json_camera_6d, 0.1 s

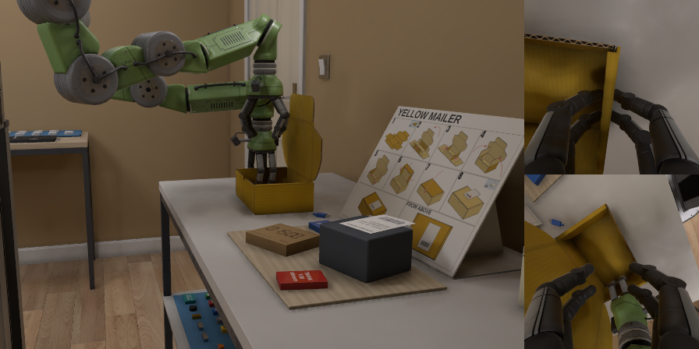R 6 -109 1420, 0 98 19, -97 -5 25, 48, tips 18 -32 146, 18 33 147, -18 32 147, -18 -32 147. L -2 22 1570, -1 98 18, -33 -18 93, 6, tips 19 6 143, 18 -17 144, -18 -20 145, -18 2 145. Base. Camera 1123, 0 -98 -18
{"right": {"position": [0.006, -0.109, 1.420], "rotation": [-0.257, 0.182, -0.949, -0.966, -0.049, 0.252], "gripper": 0.048, "thumb": [0.018, -0.032, 0.146], "index": [0.018, 0.033, 0.147], "middle": [-0.018, 0.032, 0.147], "ring": [-0.018, -0.032, 0.147]}, "left": {"position": [-0.002, 0.022, 1.570], "rotation": [-0.945, 0.055, -0.322, -0.327, -0.175, 0.929], "gripper": 0.006, "thumb": [0.019, 0.006, 0.143], "index": [0.018, -0.017, 0.144], "middle": [-0.018, -0.020, 0.145], "ring": [-0.018, 0.002, 0.145]}, "base": [0.000, 0.000, 0.000]}

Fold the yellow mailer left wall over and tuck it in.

{"right": {"position": [0.005, -0.109, 1.420], "rotation": [-0.257, 0.181, -0.949, -0.966, -0.049, 0.252], "gripper": 0.049, "thumb": [0.018, -0.032, 0.146], "index": [0.018, 0.033, 0.147], "middle": [-0.018, 0.033, 0.147], "ring": [-0.018, -0.032, 0.147]}, "left": {"position": [-0.003, 0.022, 1.570], "rotation": [-0.945, 0.055, -0.323, -0.327, -0.176, 0.928], "gripper": 0.000, "thumb": [0.019, 0.004, 0.142], "index": [0.018, -0.015, 0.143], "middle": [-0.018, -0.016, 0.144], "ring": [-0.018, 0.000, 0.144]}, "base": [0.000, 0.000, 0.000]}
